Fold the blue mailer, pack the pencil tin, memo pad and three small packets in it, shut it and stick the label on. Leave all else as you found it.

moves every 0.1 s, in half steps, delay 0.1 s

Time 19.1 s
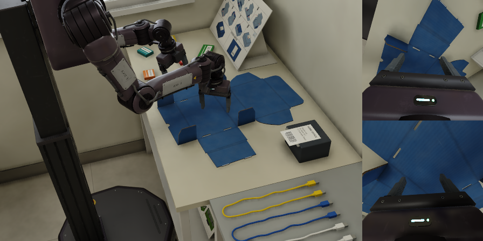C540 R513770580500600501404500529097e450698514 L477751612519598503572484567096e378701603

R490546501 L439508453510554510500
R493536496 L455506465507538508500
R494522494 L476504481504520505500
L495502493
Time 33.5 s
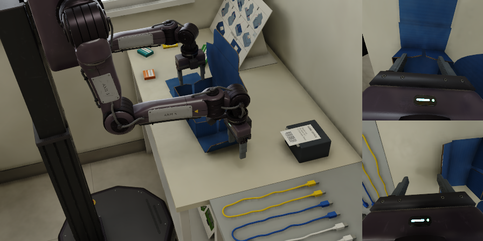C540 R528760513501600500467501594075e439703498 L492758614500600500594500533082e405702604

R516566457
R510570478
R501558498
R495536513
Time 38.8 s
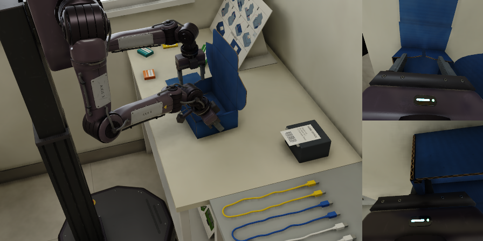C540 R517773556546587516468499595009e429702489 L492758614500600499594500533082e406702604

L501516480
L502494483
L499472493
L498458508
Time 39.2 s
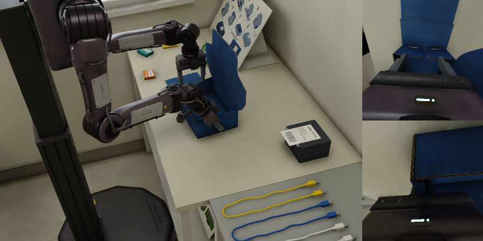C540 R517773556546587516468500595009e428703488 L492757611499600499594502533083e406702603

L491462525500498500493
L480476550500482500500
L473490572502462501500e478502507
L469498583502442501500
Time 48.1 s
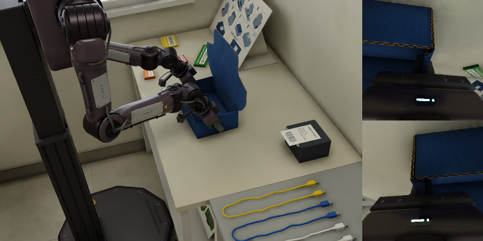C540 R517773556545588515469500595009e429702489 L498771614548586516468500595009e385702610

L489546508
L487546507
hold
hold
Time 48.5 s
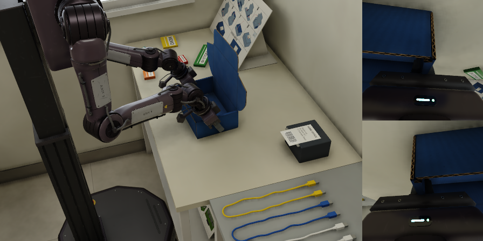C540 R517773556545588515469500595009e429702489 L498773614548586516468501595010e386702610

R498534495501498494517 L489538508502496501516
hold
hold
hold
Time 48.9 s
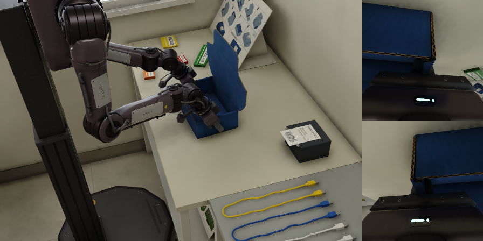C540 R517773556545588515469500595009e429702489 L498773614547587516467501595009e386702610

hold
L492536507
R499534493498498492500 L494534508504500497500
R500534487488498489500 L492534514516500500500
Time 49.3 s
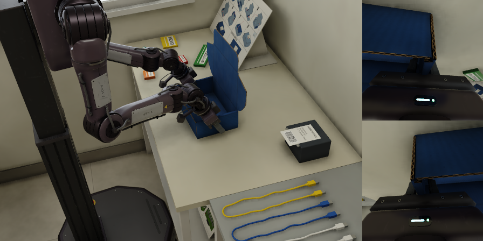C540 R517773556545588515469500595026e429702489 L498774614545588516466500594026e387702609

R502534483478498486500 L490532519526500503500
R501532485484498487500 L491532518521500500500
hold
hold
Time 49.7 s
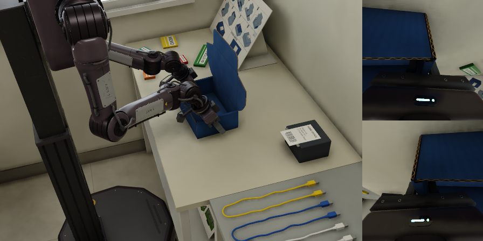C540 R517774554548587506468511594026e433702489 L497774616541588525466489594026e390702612

R500530496502500492500 L494530506501502494500
R502514505513500498500 L503514495491502491500
R503492515522498501500 L510494485483504486500
R505474512520498497500 L509474487
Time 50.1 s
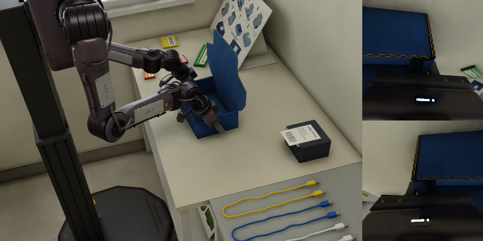C540 R517773555546588510468505595026e432703489 L497774615542589519467495594026e389702611

R500458504509500496500 L499458493498500492500
R482442495501500498500 L483440493499500497500
R472428489498500504500 L471428491498500504500
R467426489498500508500 L469424490497500505500
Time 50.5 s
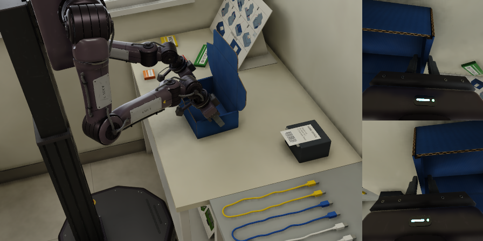C540 R516763556546588515468500595026e427702486 L496763613545588515468500595026e383702610

R473430488498500508500 L470430497498500508500
R485456469 L459456530
R495482445500500500500 L446482566499498502500
R498494424501500494500 L432496588497490501500
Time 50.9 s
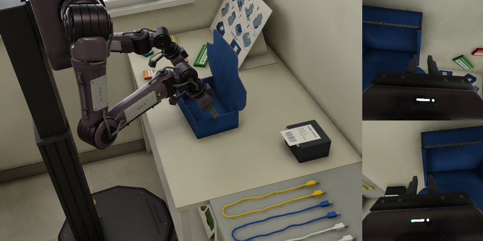C540 R511751550542590515467500595026e425701480 L488751617541590514468500595026e377700612

R496494410502500492500 L425498598495478504500
R498488419502498492500 L424500600494468506500
R501482444 L426502599493460505500
R502484471501500498500 L428504600494456503500
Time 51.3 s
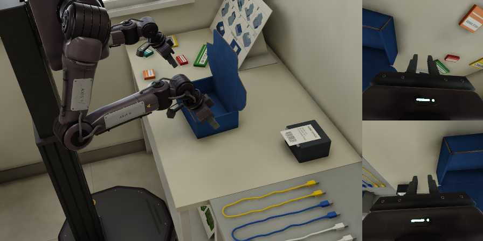C540 R511748533546587516467500594026e410697477 L472750638536592518451503587026e368698598

R500488491501500498500 L428502600496454503500
L425500601499454502500
L425500601500454500500
L426500599500454500500
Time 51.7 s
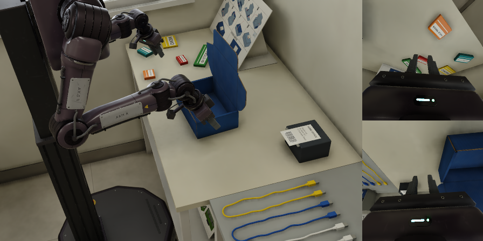C540 R511746531547587517466500594026e406696478 L456751660527593526424504565026e371698588

L426500599502454501500
R500500500 L428498600502454501500
L425500601502454501500
L425498601501454503500
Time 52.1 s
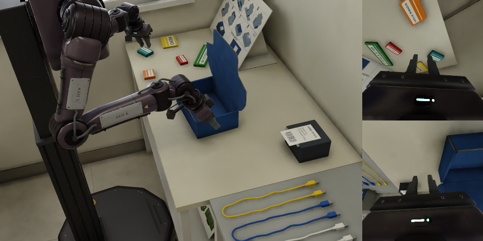C540 R511746531547587517466500594026e406696478 L440751682517593533406504535026e378700589

L427494597499456502500
L438484582500460500500
L453478563503468499500
L473478533503480499500
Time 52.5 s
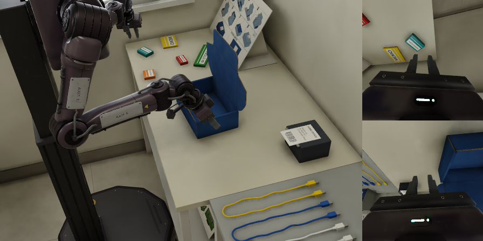C540 R511746531547587517466500594026e406696478 L426749702505593536400504504026e383702599

L488486509502492501500
L498492499502498501500
hold
hold
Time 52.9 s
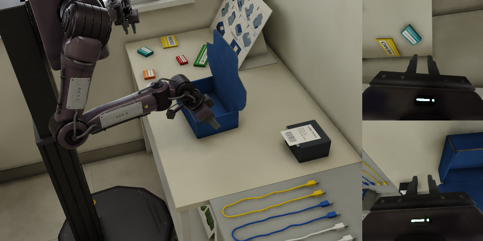C540 R511746531547587517466500594026e406696478 L424746704502593537400504498026e383702603

hold
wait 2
R496500495 L496498498
L495498497
R497498496
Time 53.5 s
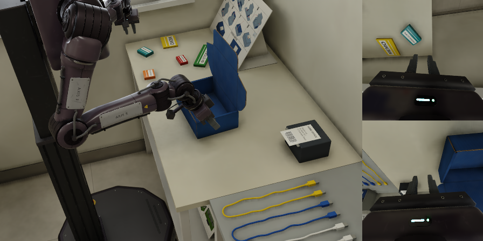C540 R511746531547587517466500594026e406696478 L423746704502593538400504498026e383702603

hold
hold
B500500499
B500502490
B499507475
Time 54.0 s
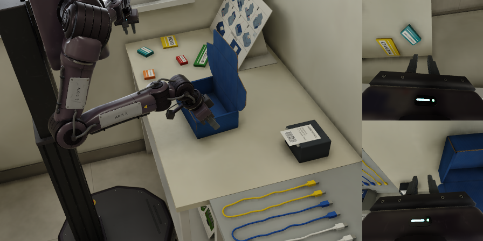C540 R511746531547587517467500594026e406696478 L423746704502593538400504498026e383702602

B499512459
B499515446
B499517438
R500500500 B498518435
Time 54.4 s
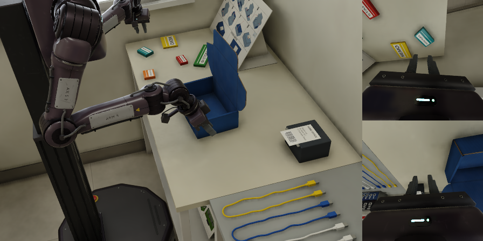C540 R507746521549587511477500597026e396696481 L440746704507593537400504509026e388702608

B498517438
B499515446
B499511458
B499507474
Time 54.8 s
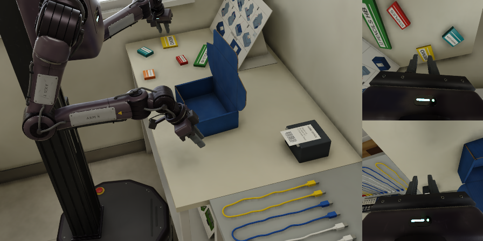C540 R498746508550587502496500600026e382696489 L466746700514593535404504527026e397702615

hold
hold
hold
hold
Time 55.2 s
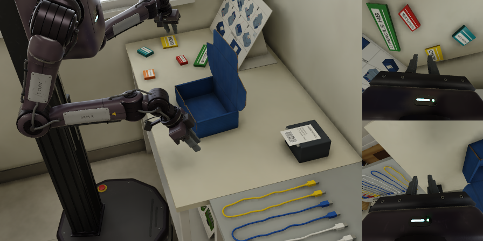C540 R495746505550587500501500600026e378696492 L472746699515593535405503532026e399702616

hold
L493512517500500500540
L488522539500496500540
L482520572501478498540
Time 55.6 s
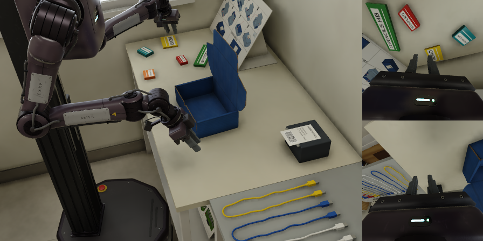C540 R495746505550587500500500600026e379696491 L471747700515593535405503532026e400702616

L477512599502460496540
L475512602504456497540
L478522588503460499540
L483540561494462503540
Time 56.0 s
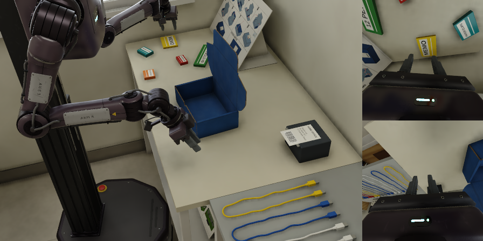C540 R495746505550587500500500600026e379696491 L467752719507592538400505508056e407702627

L489552537487466507500
L494544515490478506500
L496528503496490503500
L497512496
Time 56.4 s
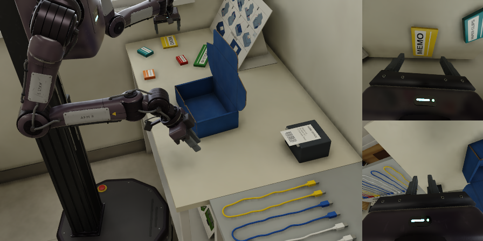C540 R496746505550587500500500600026e379696491 L465762729495595532401501484096e416698638

hold
L497498496500500500500
hold
L498504499
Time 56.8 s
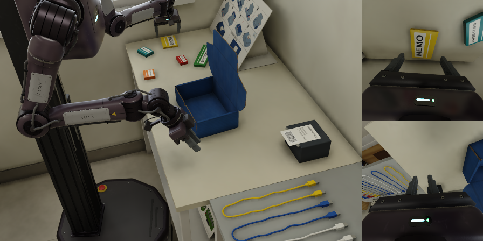C540 R495746505550587500500500600026e378696491 L465764728495595532401500483096e417698638

L498534499
L497564496
L497558496
L499532497500500500466
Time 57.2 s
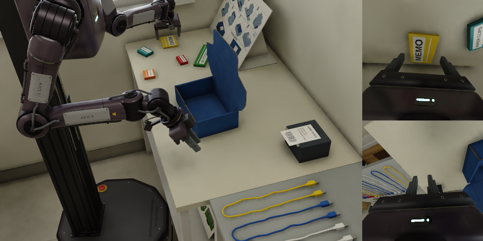C540 R495746505550587500500500600026e378696491 L464771728494595532401500483096e419698638

L498512499
hold
hold
hold
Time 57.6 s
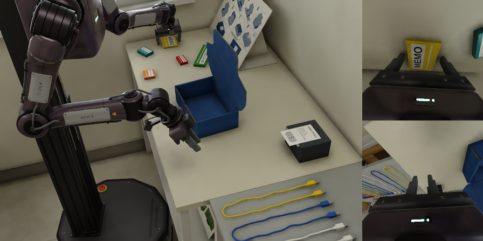C540 R495746505550587500500500600026e378696491 L464776728494595532401500483096e420697639

hold
hold
hold
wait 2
L497446496
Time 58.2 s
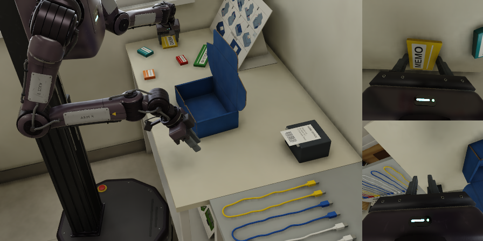C540 R495746505550587500500500600026e378696491 L465776728494595532401500483073e420697639

L500394491
L503388474501504498500
L506412451501508498500
L514438428503518499500
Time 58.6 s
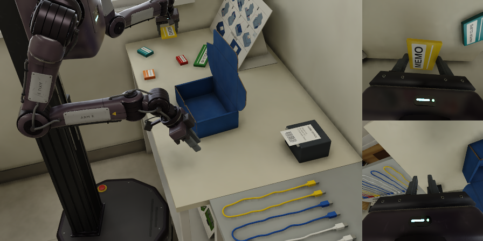C540 R495746505550587500500500600026e378696491 L465759726496595532401501484073e415699636

L520462408504528497500
L520482391506534497500
L523494381507536495500
L523498376506536494500
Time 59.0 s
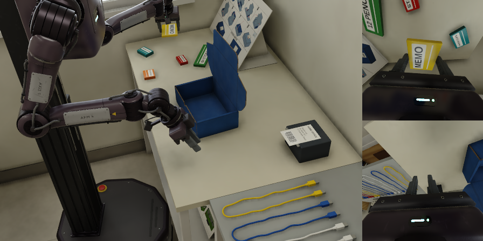C540 R496746505550587500500500600026e379696491 L469750707504593536400503503073e403702626

L525498377504536493500
L526500375502538496500e437486469
L525500377498536499500e443484488
L524500379496536498500
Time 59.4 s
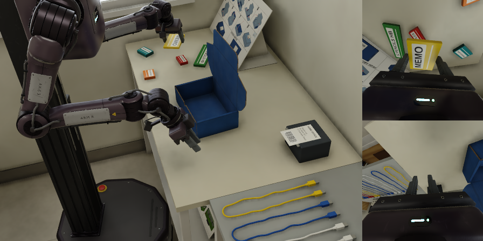C540 R495746505550587500500500600026e379696491 L475750680517592536405506531073e388700615

L527498378496536498500
L527498378498536499500
L525500377498538499500
L527500378498538499500
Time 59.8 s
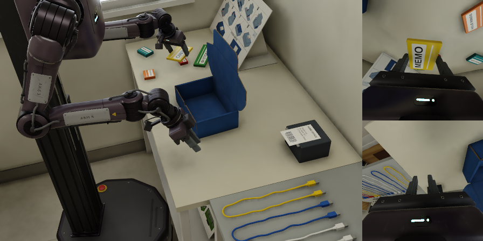C540 R495746505550587500500500600026e379696491 L481750653527592528417507555073e379696618

L530498380498536499500
L535498380497536501500
L539500380498536504500
L541498381501536507500
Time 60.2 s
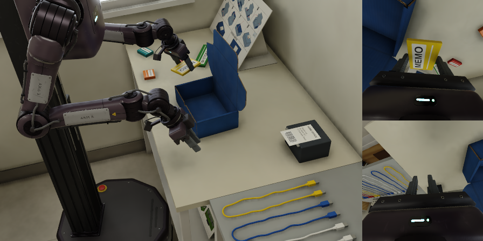C540 R495746505550587500500500600026e379696491 L487750627534592519436508576073e381696628

L545498383501536510500
L545498383504534509500
L546496381505532507500
L545498383504522505500
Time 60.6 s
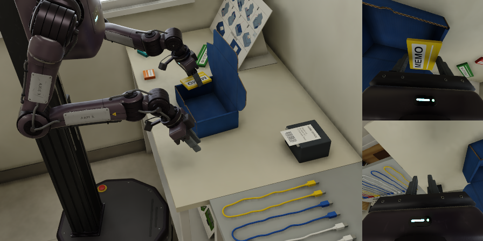C540 R496746505550587500500500600026e379696491 L497750601532594512458503591073e402699635

L542500388501510503500
L528500427
L512500465498502499500
L500500491
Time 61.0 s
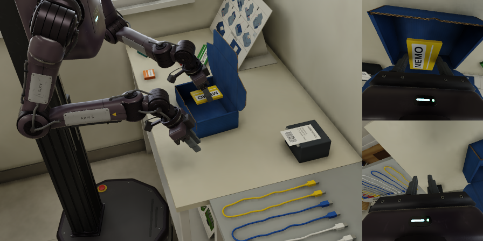C540 R496746505550587500500500600026e378696491 L506751579530595512467499595073e420700628

hold
hold
hold
hold
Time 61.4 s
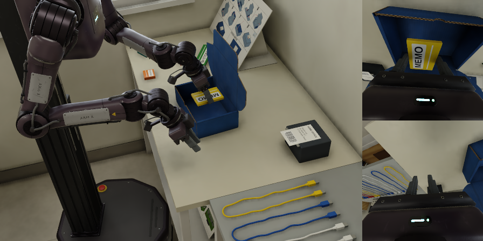C540 R495746505550587500500500600026e378696491 L506751578531594510468500595073e420701627

hold
L499498502
hold
hold
hold
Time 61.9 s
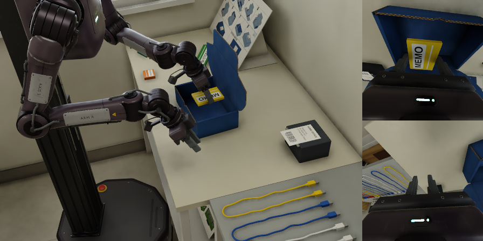C540 R495746505550587500500500600026e378696491 L506751578531594511468500595073e420701627

L501538503
L503578504
L499594502
L500588500
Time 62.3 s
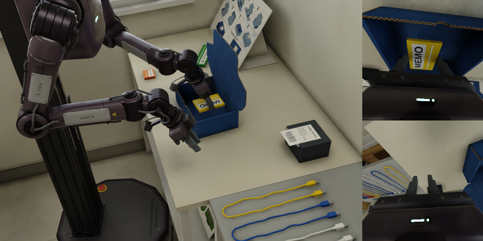C540 R495746505550587500500500600026e378696491 L507762578531595511468500595073e418702623

L500566500
L497538501498500499510
L497516501
hold
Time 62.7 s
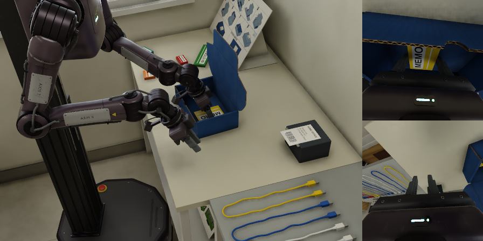C540 R495746505550587500500500600026e378696491 L507775578531595510468500595073e416702617

hold
hold
hold
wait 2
L497446505
